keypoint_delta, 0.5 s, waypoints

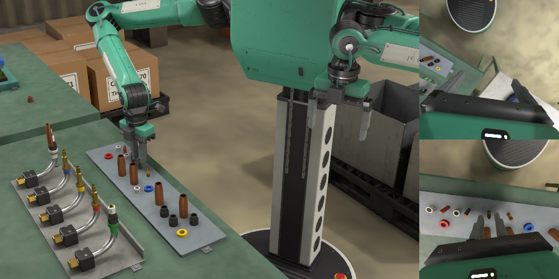R -229 839 1460, 0 100 0, 78 0 -63, 25. L 286 552 1086, 0 100 0, 85 0 -52, 110. Base. Camera 884, 0 47 88, 100 1 0

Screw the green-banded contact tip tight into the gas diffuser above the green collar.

R500523500500500499500500499 L500500500500500500500500500 B500500500
